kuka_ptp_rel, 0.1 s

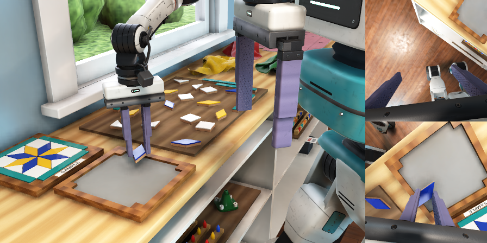R joints 89 35 -105 92 -91 75 -38, 487 -172 52, -1 -1 -100, 100 8 -1, 30. L joints 102 49 -80 125 108 -101 78, 340 180 252, 0 0 -100, 0 -100 0, 128. Torso joints 334. Base. Camera 571 701 485, -20 -90 -39, -97 22 -2

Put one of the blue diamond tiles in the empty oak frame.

R: PTP_REL {A1 -0.40, A2 -1.52, A3 0.08, A4 -1.97, A5 0.08, A6 0.00, A7 0.01}
R: GRIP(24.6)
